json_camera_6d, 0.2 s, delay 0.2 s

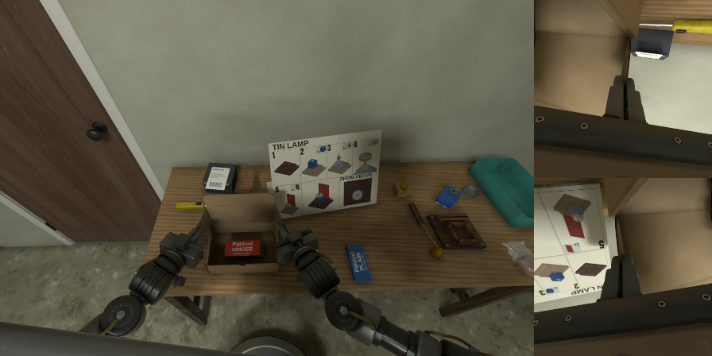R 47 150 738, -38 -43 82, -90 37 -22, 2. L -204 156 733, 33 -44 83, -92 -33 19, 2. Base. Head 6 50. Camera 810, 0 -64 -77
{"right": {"position": [0.047, 0.150, 0.738], "rotation": [0.209, 0.825, 0.526, -0.901, 0.371, -0.224], "gripper": 0.002}, "left": {"position": [-0.204, 0.156, 0.733], "rotation": [-0.192, 0.833, 0.520, -0.925, -0.331, 0.188], "gripper": 0.002}, "base": [0.000, 0.000, 0.000], "head": [0.104, 0.874]}

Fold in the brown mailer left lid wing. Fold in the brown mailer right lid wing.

{"right": {"position": [0.031, 0.160, 0.737], "rotation": [0.069, 0.846, 0.528, -0.989, 0.127, -0.074], "gripper": 0.003}, "left": {"position": [-0.188, 0.165, 0.733], "rotation": [-0.052, 0.847, 0.529, -0.995, -0.086, 0.041], "gripper": 0.003}, "base": [0.000, 0.000, 0.000], "head": [0.102, 0.874]}
